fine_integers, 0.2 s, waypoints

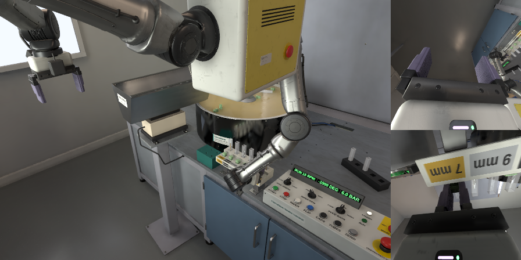R 42 -192 136, -5 -98 -21, 100 -5 0, 16. L 313 438 634, 0 0 -100, 0 -100 0, 94. Base. Camera -438 622 858, 65 -59 -48, -69 -72 -6
4195,-19249,13598,14041,13332,-11363,1605,31326,43756,63411,-31413,2,-7,9400,0,0,0

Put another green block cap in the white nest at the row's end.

4187,-19236,12831,14046,13352,-11368,1006,31313,43759,63415,-31414,5,0,9400,0,3,-3
